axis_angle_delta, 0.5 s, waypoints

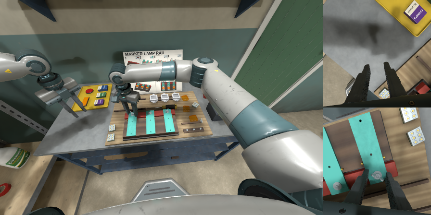R 544 122 71, 0 0 -100, 42 91 0, 40. L 517 368 147, 0 0 -100, 78 -62 0, 33. Base. Camera 133 -6 576, 65 -7 -76, -11 -99 0

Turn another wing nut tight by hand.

right position: 0.1 0.1 0.1; rotation: 0.08 -0.01 1.00 5.9; gripper: 0.9
left position: 0.0 0.0 0.1
base: 0.0 0.0 0.0
